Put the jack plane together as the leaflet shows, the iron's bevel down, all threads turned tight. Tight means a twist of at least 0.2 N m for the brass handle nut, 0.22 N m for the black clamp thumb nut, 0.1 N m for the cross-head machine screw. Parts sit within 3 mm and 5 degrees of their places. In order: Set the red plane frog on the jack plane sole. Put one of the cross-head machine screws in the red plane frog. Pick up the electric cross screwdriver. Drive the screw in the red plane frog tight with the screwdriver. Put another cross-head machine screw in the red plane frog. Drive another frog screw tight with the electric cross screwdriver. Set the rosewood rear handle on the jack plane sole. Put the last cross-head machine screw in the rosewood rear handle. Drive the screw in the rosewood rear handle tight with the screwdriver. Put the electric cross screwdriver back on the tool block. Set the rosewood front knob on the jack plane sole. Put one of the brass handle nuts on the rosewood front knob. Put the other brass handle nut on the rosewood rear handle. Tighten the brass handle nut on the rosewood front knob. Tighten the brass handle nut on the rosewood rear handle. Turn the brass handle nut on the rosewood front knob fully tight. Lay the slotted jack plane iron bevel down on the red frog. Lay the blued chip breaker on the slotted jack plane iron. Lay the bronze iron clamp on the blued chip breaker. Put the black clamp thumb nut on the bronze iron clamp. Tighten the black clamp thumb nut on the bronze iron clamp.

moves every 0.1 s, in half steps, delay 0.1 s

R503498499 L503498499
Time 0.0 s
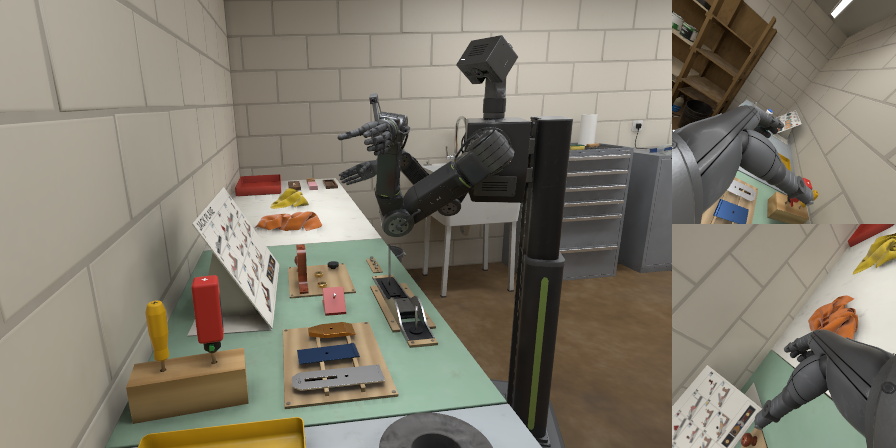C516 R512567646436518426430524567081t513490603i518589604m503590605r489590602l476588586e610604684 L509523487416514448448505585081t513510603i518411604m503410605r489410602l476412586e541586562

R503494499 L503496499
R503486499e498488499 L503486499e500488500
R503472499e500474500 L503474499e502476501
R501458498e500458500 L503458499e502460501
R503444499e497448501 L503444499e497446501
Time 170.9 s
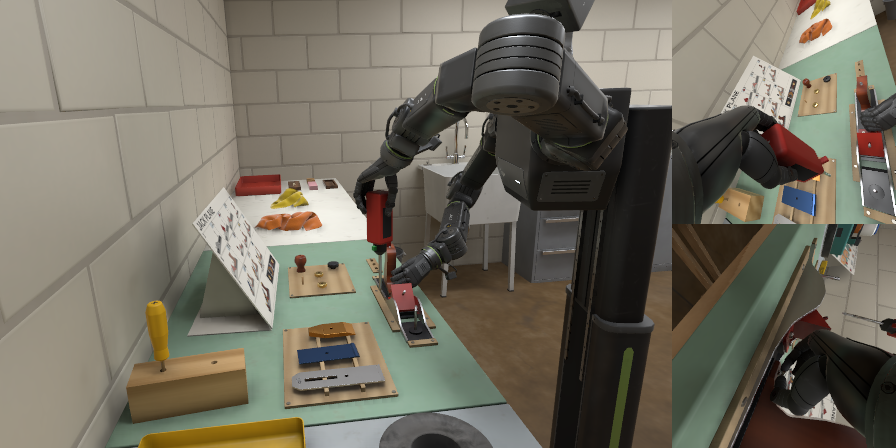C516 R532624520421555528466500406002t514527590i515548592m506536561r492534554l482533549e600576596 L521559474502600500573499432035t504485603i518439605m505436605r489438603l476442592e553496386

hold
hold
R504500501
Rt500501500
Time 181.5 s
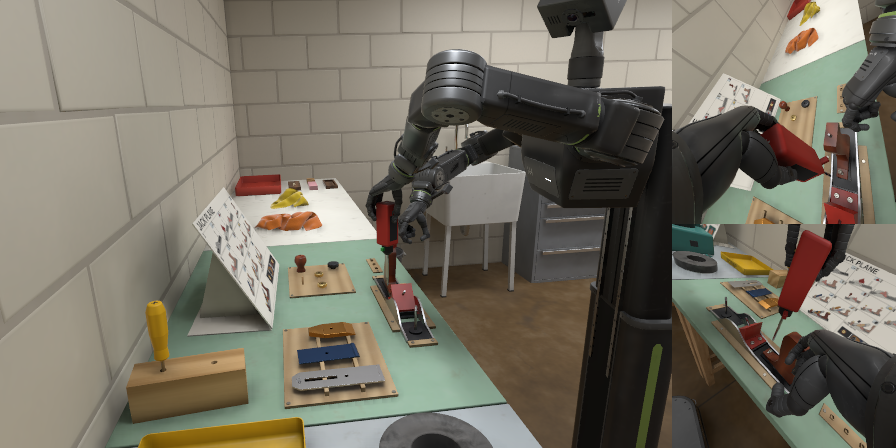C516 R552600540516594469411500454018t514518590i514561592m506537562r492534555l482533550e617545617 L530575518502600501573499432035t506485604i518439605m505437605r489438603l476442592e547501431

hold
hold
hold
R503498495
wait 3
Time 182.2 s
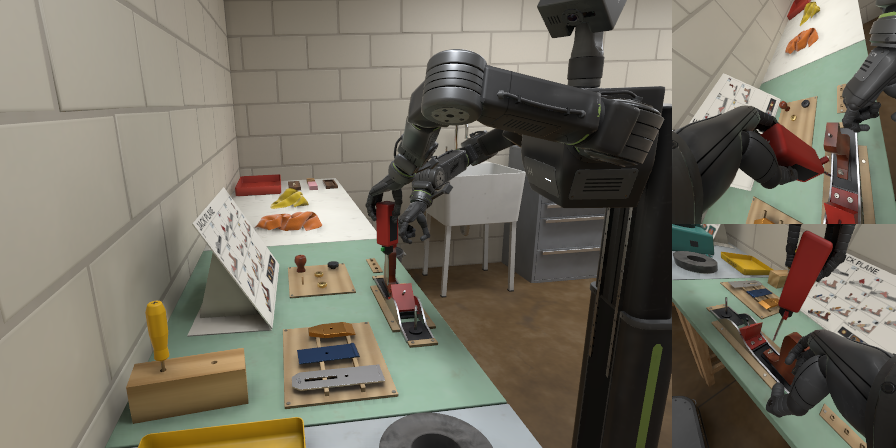C516 R552600540516594469411500454018t514518590i514561592m506537562r492534555l482533550e617545617 L530574518502600501573499432035t506485604i518439605m505437605r490438603l476442592e547501431

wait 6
L501500498503500499500
L501506498
L502514497
L502520497504500501500
L502524497
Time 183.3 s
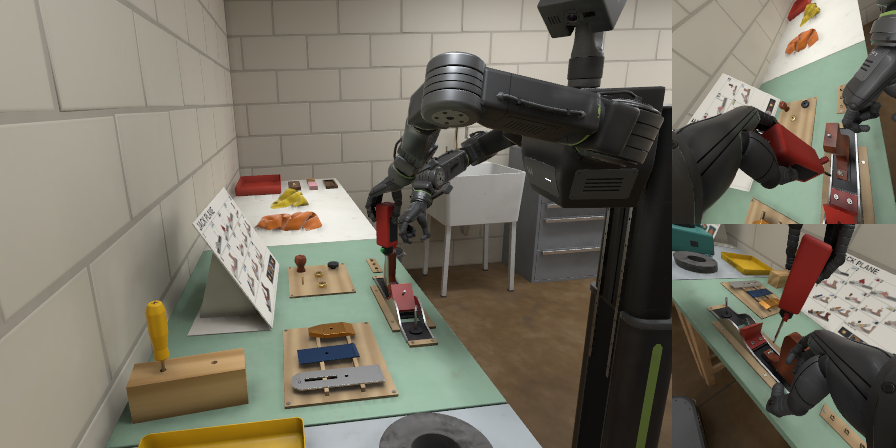C516 R552600540516594470411500454018t514518590i514561592m506537562r492534555l482533550e617545617 L529576518502600502573500432035t506485604i518439605m505437605r490438603l476442592e546503431

L502526497504500501500
L502524497
L504520498
L504514498
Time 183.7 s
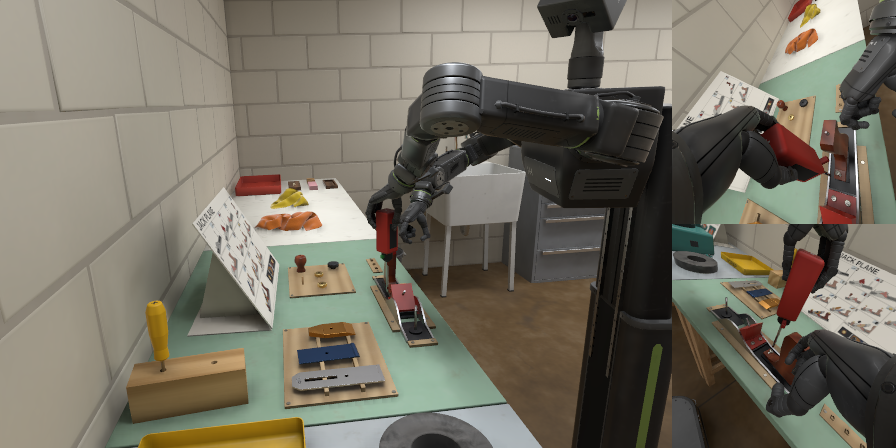C516 R552600540516594469411500454018t514518590i514561592m506537562r492534555l482533550e617545617 L529581518502600504573501432035t506485604i518439605m505437605r490438603l476442592e545507431

L506508499
hold
L507498497
L507496497
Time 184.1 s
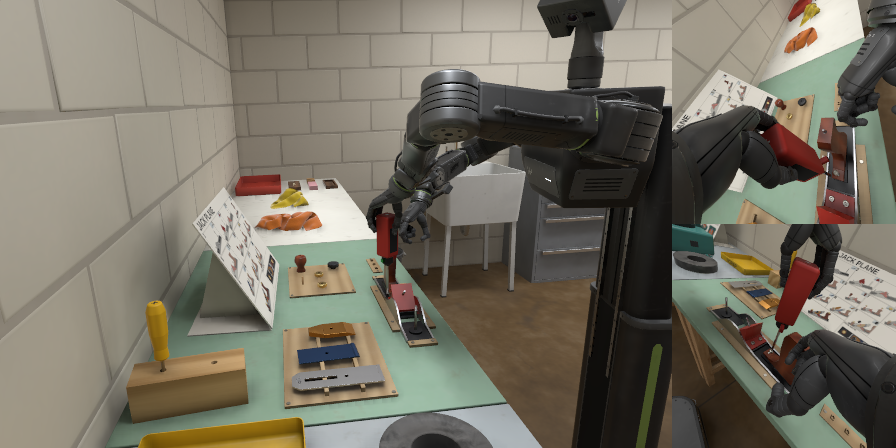C516 R552600540516594469411500454018t514518590i514561592m506537562r492534555l482533550e617545617 L530582518502600504573501432035t506485604i518439605m505437605r490438603l476442592e545508431

L507496497
L507496497
hold
L506498499
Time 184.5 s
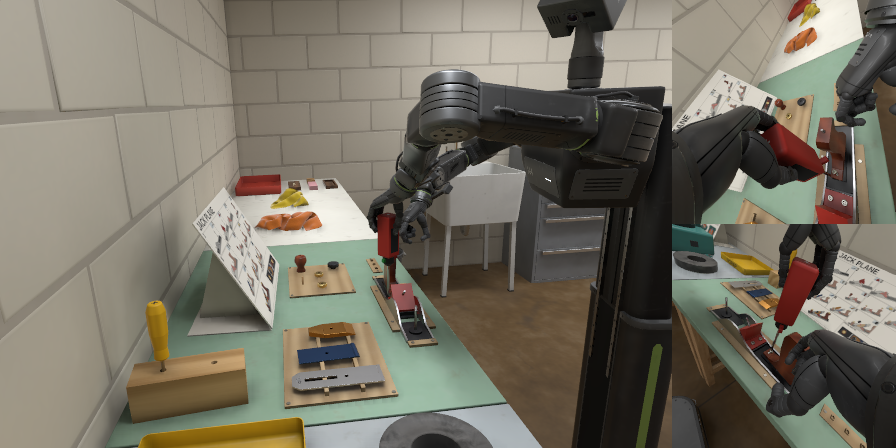C516 R552600540516594470411500454018t514518590i514561592m506537562r492534555l482533550e617545617 L530582518502600504573501432035t506485604i518439605m505437605r490438603l476442592e545508431

L506498499
hold
L504496498t508457481m498514496r501508498
hold
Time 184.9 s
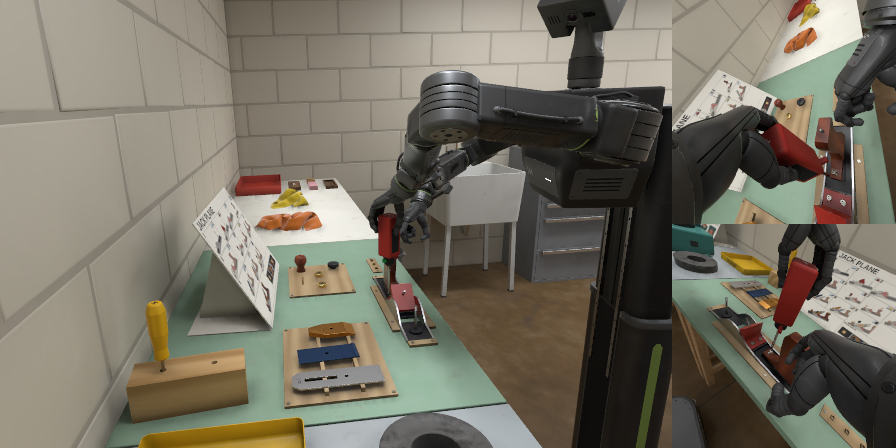C516 R552600540516594469411500454018t514518590i514561592m506537562r492534555l482533550e617545617 L531582518502600504573501432035t506485604i518439605m505437605r490438603l476442592e545508431

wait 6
L504496498
hold
hold
L504496498
hold
L504498498
hold
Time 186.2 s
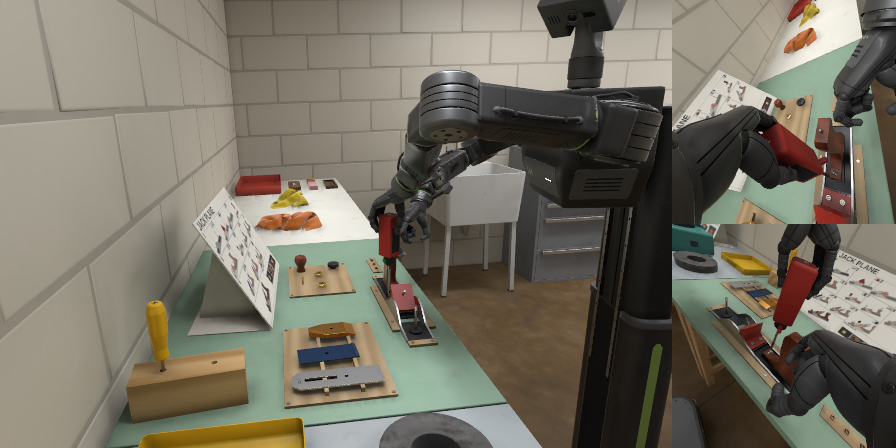C516 R552600540516594469411500454018t514518590i514561592m506537562r492534555l482533550e617545617 L531582518502600504573501432035t505485604i518439605m504436605r489438603l476442592e545508431

hold
hold
L499496497
L498496496
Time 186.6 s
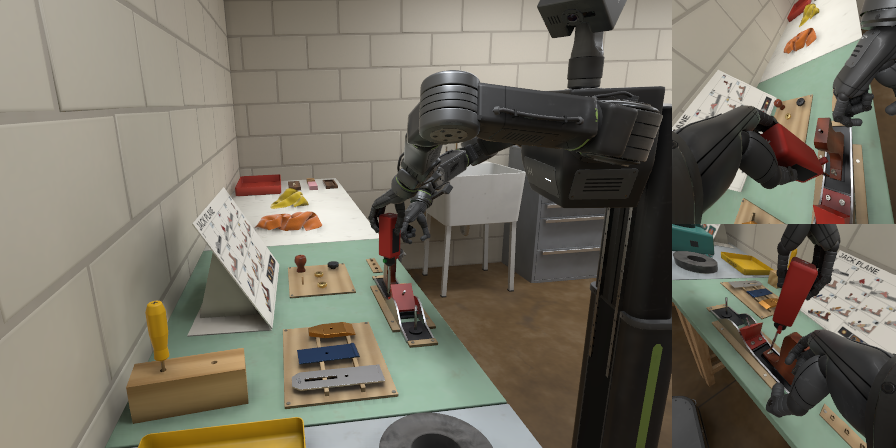C516 R552600540516594469411500454018t514518590i514561592m506537562r492534555l482533550e617545617 L531582518502600504573501432035t505485604i518439605m504436605r489438603l476442592e545508431

L495496497
L495494497
L495492497
L495486497
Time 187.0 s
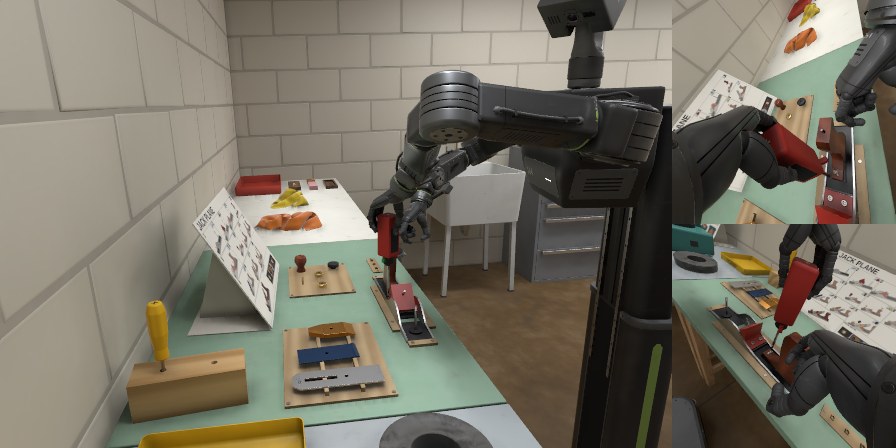C516 R552600540516594469411500454018t514518590i514561592m506537562r492534555l482533550e617545617 L530582518502600504573501432035t505485604i518439605m504436605r489438603l476442592e545508431

L498482499e503484499
L501482503e502484504
L504484508e501488513
L504490512e500492514
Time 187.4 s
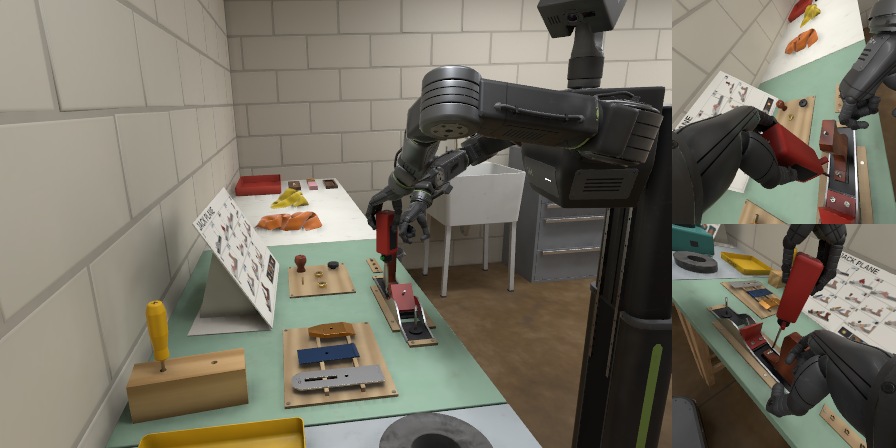C516 R552600540516594470411500454018t514518590i514561592m506537562r492534555l482533550e617545617 L530580519502600504573501432035t505485603i518439605m504436605r489438603l476442592e546506431

L504492515
L503496514
L503496509
hold
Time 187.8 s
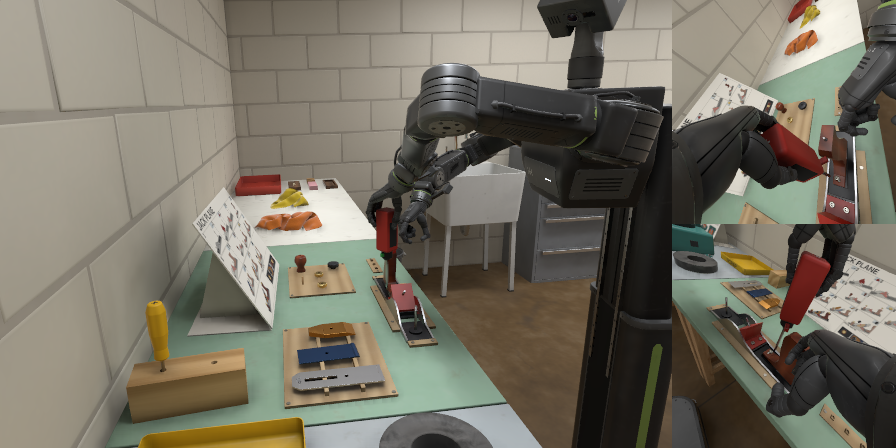C516 R552600540516594469411500454018t514518590i514561592m506537562r492534555l482533550e617545617 L530579521502600504573501432035t505485604i518439605m504436605r489438603l476442592e545505434

hold
hold
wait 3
Lt507457482m501515496r501507499
hold
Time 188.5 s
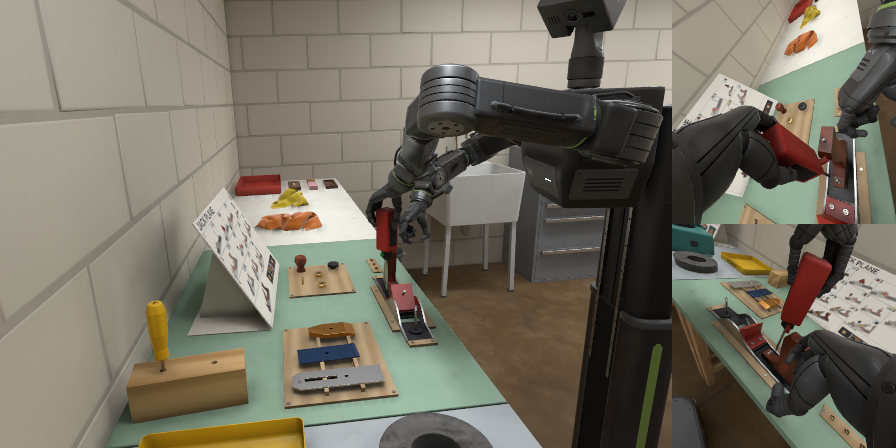C516 R552600540516594469411500454018t514518590i514561592m506537562r492534555l482533550e617545617 L530579522502600504573501432035t505485603i518439605m504436606r489438603l476442592e545506434

hold
L504500498
L504504498r501509498
L505508496
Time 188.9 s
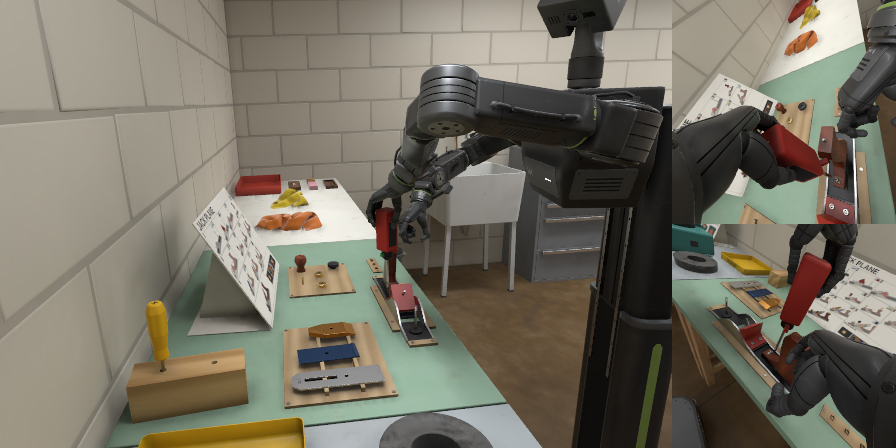C516 R552600540516594469411500454018t514518590i514561592m506537562r492534555l482533550e617545617 L530580522502600504573501432035t503485603i519439605m506436606r490437603l476442592e545506434

L505508496
L506506495
Lt511457482
L507500497
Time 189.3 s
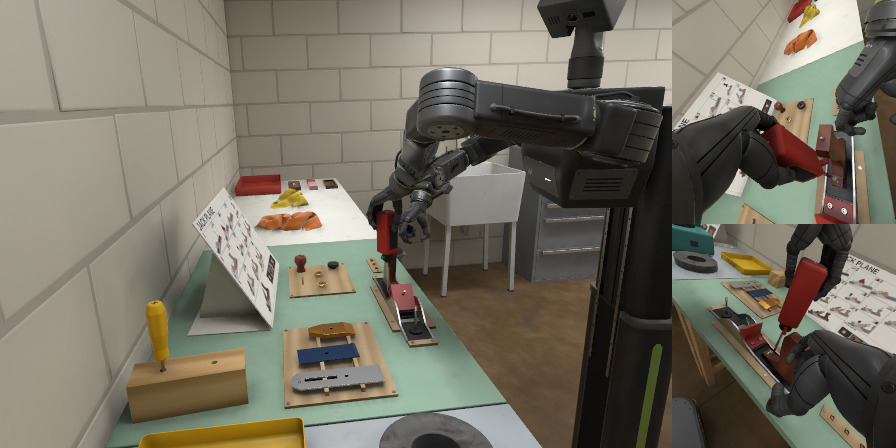C516 R552600540516594469411500454018t514518590i514561592m506537562r492534555l482533550e617545617 L530581521502600504573501432035t503485603i519439605m506436606r490437603l476442592e545507434

L507498497
L508498498
hold
L506498499
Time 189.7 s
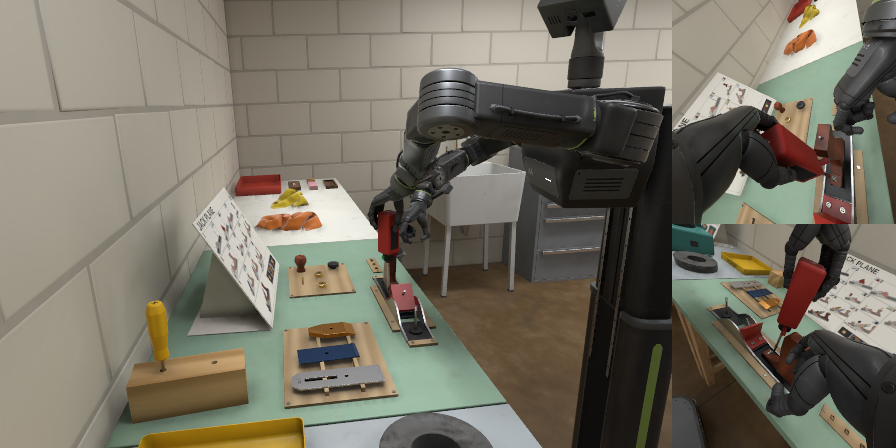C516 R552600540516594469411500454018t514518590i514561592m506537562r492534555l482533550e617545617 L531581521502600504573501432035t504485603i519439605m506436606r490437603l476442592e545507434

L506498499
hold
hold
hold
